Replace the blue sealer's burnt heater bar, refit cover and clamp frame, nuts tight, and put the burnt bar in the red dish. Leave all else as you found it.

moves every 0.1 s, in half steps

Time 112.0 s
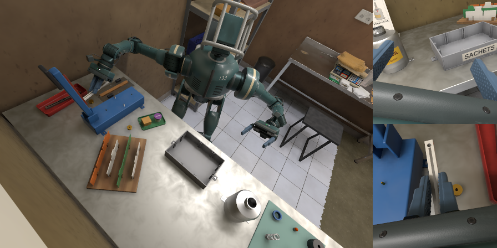C553 R417666410465564432411500546012e451661515 L612656359419506441448542575110e691682451

B449526499
B453524500
B461519500
B474512500
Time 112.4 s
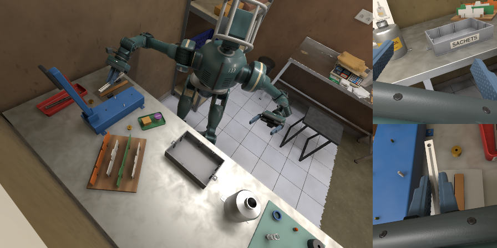C553 R432666428464564432411500546012e465662533 L627656377419506441448542575110e705682468

B489505500
hold
hold
hold
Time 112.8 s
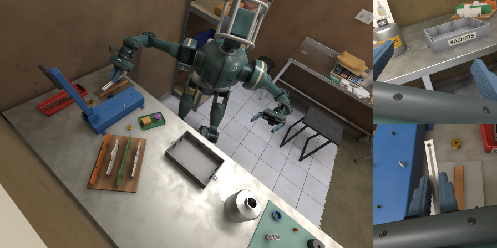C553 R434666430465564432411500546012e467662535 L629656379419506441449542575110e707682471

hold
hold
R504498489500502500500
R508496476500506500500
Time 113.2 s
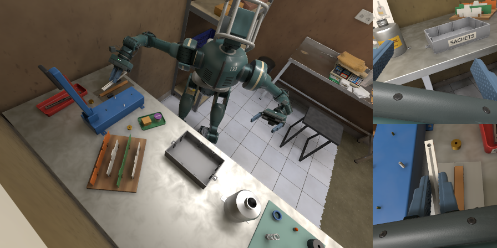C553 R434666430464564432411500546012e467661535 L628656379419506441449542575110e707682471

R516492454500510500500
R522486435500512500500
R528484415500514500500
R531488410500516500500
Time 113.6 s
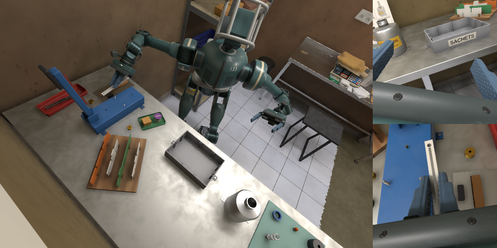C553 R437664419459564435415500553012e458654523 L629656379419506441448542575110e707682471

R531508421500516500500
R526526436500516500500
R517532460500510500500
R509526482500506500500
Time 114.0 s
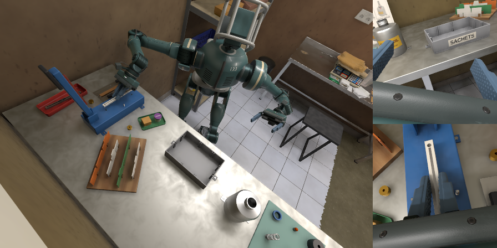C553 R444667403452564440422500563012e452647507 L629656379419506441448542575110e707682471

R503514495
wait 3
R500500500
hold
hold
R500500498
